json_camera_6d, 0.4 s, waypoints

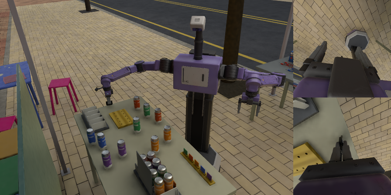R -324 40 2019, 5 87 49, -23 -47 85, 10. L 625 90 1444, 6 87 49, -91 -15 38, 94. Base. Camera 1057, -6 -87 -49
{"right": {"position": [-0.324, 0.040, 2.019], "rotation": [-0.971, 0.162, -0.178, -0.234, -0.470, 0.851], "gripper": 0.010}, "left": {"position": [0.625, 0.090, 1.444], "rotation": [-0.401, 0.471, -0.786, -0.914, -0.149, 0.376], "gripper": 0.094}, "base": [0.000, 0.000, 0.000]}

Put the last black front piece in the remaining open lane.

{"right": {"position": [-0.344, -0.007, 1.964], "rotation": [-0.818, 0.325, -0.475, -0.573, -0.380, 0.726], "gripper": 0.000}, "left": {"position": [0.625, 0.090, 1.444], "rotation": [-0.401, 0.471, -0.786, -0.914, -0.150, 0.376], "gripper": 0.094}, "base": [0.000, 0.000, 0.000]}
